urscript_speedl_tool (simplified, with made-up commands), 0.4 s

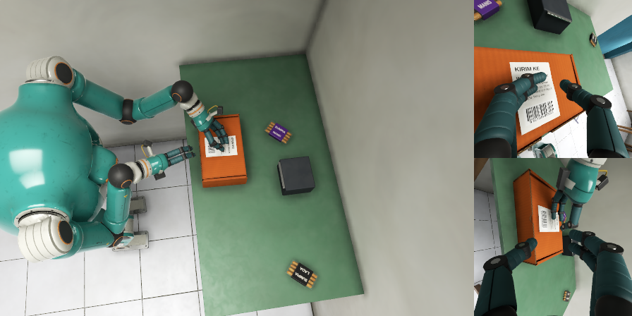R -115 1143 426, 73 50 47, 55 -84 5, 50, tips 0 -34 146, 12 33 147, -12 33 146. L 8 1197 491, 57 64 -52, -18 -53 -83, 28, tips 0 19 146, 12 -18 146, -12 -33 149. Base. Camera 2116, 5 94 35, 100 -5 0

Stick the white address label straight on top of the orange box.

right: speedl(in_tool([-0.005, 0.000, -0.002, 0.00, -0.01, 0.00]), a=5)
right: rq_move(155)
right: set_thumb([0.000, 0.000, 0.000])
right: set_index([0.000, 0.000, 0.000])
right: set_middle([0.000, 0.000, 0.000])
left: speedl(in_tool([-0.018, -0.012, 0.014, 0.00, 0.00, 0.00]), a=5)
left: rq_move(210)
left: set_thumb([0.000, 0.000, 0.000])
left: set_index([0.000, 0.000, 0.000])
left: set_middle([0.000, 0.028, -0.006])
set_base([0.000, 0.000, 0.000])
